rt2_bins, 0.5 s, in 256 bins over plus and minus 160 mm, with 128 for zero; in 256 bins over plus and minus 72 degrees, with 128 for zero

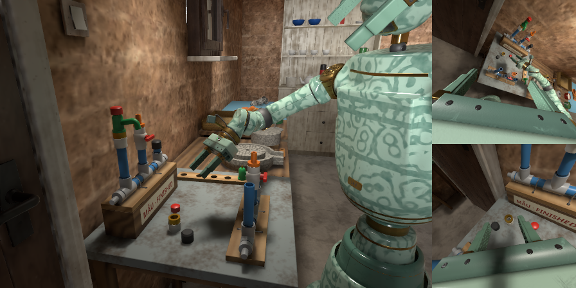R 620 -104 921, 75 26 -60, 32 -95 -1, 58. L 436 237 1285, 48 -48 -73, -32 -87 36, 110. Base. Camera 728 627 1242, -21 -93 -31, -98 22 -1

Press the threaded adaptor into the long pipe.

0 157 141 59 128 126 121 120 128 128 128 128 128 128 0 128 128 128
